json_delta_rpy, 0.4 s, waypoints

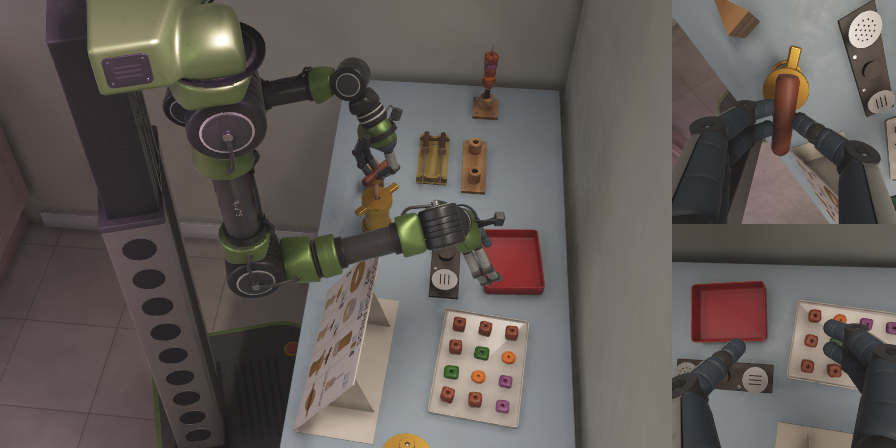R 551 -180 945, 49 -8 -87, -17 -99 0, 74, tips 0 -46 145, 12 45 147, -12 45 146. L 381 101 953, -1 1 -100, 62 -78 -2, 13, tips 0 15 143, 12 -15 146, -12 -15 145. Base. Camera 89 -1247 2409, 9 64 -76, 98 -18 -3

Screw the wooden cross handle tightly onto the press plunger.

{"right": {"position": {"x": 1.2, "y": -0.1, "z": -0.8}, "thumb": {"thumb_x": 0.0, "thumb_y": -0.1, "thumb_z": -0.3}, "index": {"index_x": 0.0, "index_y": 0.2, "index_z": 0.3}}, "left": {"position": {"x": 0.2, "y": -1.7, "z": -8.5}, "rotation": {"roll": -0.4, "pitch": -0.6, "yaw": 5.5}, "grip": 0.00, "thumb": {"thumb_x": 0.0, "thumb_y": -29.6, "thumb_z": -16.4}, "index": {"index_x": 0.0, "index_y": 24.3, "index_z": -11.3}, "middle": {"middle_x": 0.0, "middle_y": 24.0, "middle_z": -11.6}}}
